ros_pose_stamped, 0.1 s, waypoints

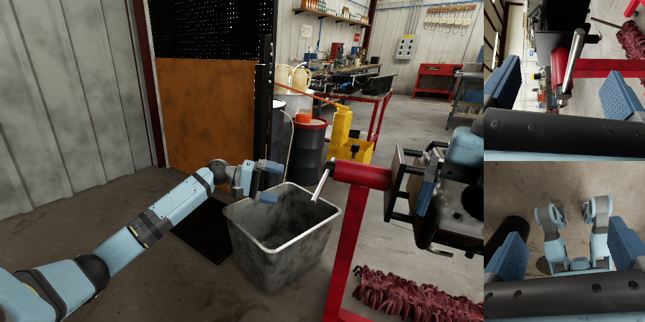R 511 -3 1033, 0 0 -100, 0 -100 0, 94. L 668 374 873, 47 -88 -12, 1 15 -99, 94. Camera 138 59 1221, 70 58 -41, 64 -77 0
right_pose: {position: {x: 0.5113, y: -0.0031, z: 1.0333}, orientation: {x: -1.000, y: 0.000, z: 0.000, w: 0.000}}
right_gripper: {position: 0.0940}
left_pose: {position: {x: 0.6676, y: 0.3738, z: 0.8735}, orientation: {x: -0.153, y: 0.734, z: -0.635, w: 0.186}}
left_gripper: {position: 0.0940}

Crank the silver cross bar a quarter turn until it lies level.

finished: true
